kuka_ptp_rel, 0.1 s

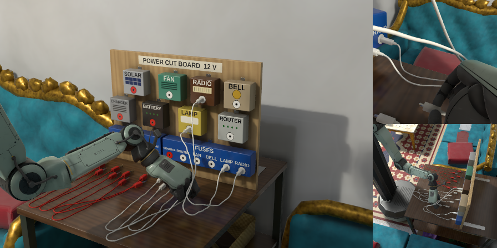R joints 15 13 87 -36 -75 89, 627 -265 36, 37 -7 -93, -10 -99 3, 0, tips 22 43 128, 24 69 131, 8 54 76, -13 52 68. Torso joints 645. Base. Camera -471 -949 694, 81 50 -31, 52 -85 -1

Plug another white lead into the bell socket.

PTP_REL {A1 0.02, A2 -1.42, A3 4.85, A4 0.38, A5 -2.79, A6 -2.02}
SET_thumb({thumb_x 0.0, thumb_y 2.0, thumb_z -2.0})
SET_index({index_x 0.9, index_y -3.1, index_z -1.9})
